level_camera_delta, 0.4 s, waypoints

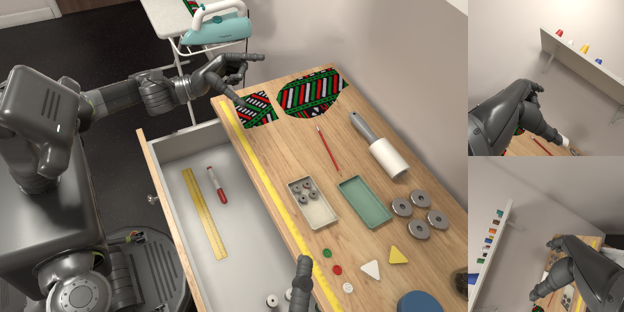R 135 354 48, 55 -2 83, 79 34 -52, 96, tips 15 -12 123, 21 106 124, 4 106 125, -13 107 122, -28 104 102. L 58 486 519, 93 2 -37, -34 40 -85, 72, tips 15 12 123, 15 -106 124, 6 -44 74, -10 -40 66, -21 -39 60. Camera 873, 3 84 54, 100 -4 0

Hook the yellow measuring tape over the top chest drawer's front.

R500500500500500500500 L555543433539518530499t500500500i500500500m500500500r500500500l501500500
